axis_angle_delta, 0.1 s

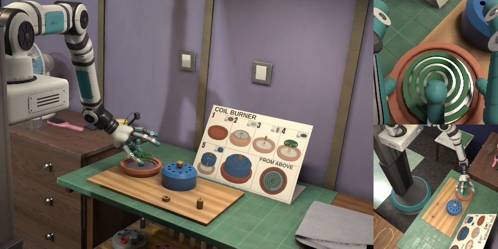R 706 -5 89, 44 -64 -63, -77 10 -63, 103, tips 0 -90 147, 86 -28 147, 40 54 147, 13 -17 93, -64 -21 147. Camera -657 -825 693, 87 41 -29, 44 -89 7

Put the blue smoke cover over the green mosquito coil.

position: 0.0 0.1 0.8; gripper: 10.3; thumb: 0.0 0.0 0.0; index: 0.0 0.0 0.0; middle: 0.0 0.0 0.0; ring: 0.0 0.0 0.0; little: -0.1 0.0 0.0
